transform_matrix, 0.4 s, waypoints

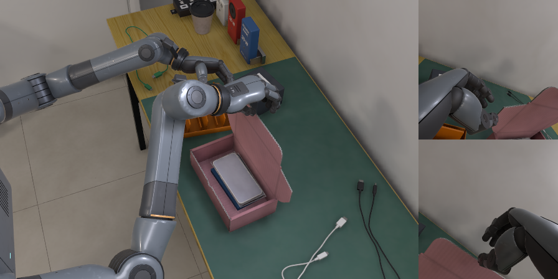R 713 87 1052, 46 8 -89, 87 15 46, 22, tips 17 27 123, 25 66 125, 6 66 124, -14 66 121. L 685 262 925, 18 -91 -37, -98 -20 1, 19, tips 17 -29 123, 25 -65 124, 6 -64 125, -14 -65 121. Base. Camera 402 -571 1861, 17 58 -79, 96 -28 0
right matrix: -0.172 0.873 0.456 0.713 0.985 0.152 0.079 0.087 0.000 0.463 -0.886 1.052; gripper: 0.022; thumb: 0.017 0.027 0.123; index: 0.025 0.066 0.125; middle: 0.006 0.066 0.124; ring: -0.014 0.066 0.121
left matrix: 0.086 -0.979 0.184 0.685 -0.364 -0.203 -0.909 0.262 0.927 0.011 -0.374 0.925; gripper: 0.019; thumb: 0.017 -0.029 0.123; index: 0.025 -0.065 0.124; middle: 0.006 -0.064 0.125; ring: -0.014 -0.065 0.121
base: 0.000 0.000 0.000

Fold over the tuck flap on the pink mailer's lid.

right matrix: -0.171 0.912 0.372 0.714 0.985 0.158 0.066 0.088 0.002 0.378 -0.926 1.022; gripper: 0.012; thumb: 0.017 0.032 0.123; index: 0.025 0.060 0.125; middle: 0.006 0.061 0.124; ring: -0.014 0.059 0.121
left matrix: 0.081 -0.979 0.184 0.691 -0.368 -0.201 -0.908 0.226 0.926 0.006 -0.376 0.925; gripper: 0.010; thumb: 0.017 -0.037 0.122; index: 0.025 -0.060 0.123; middle: 0.006 -0.061 0.124; ring: -0.014 -0.059 0.121
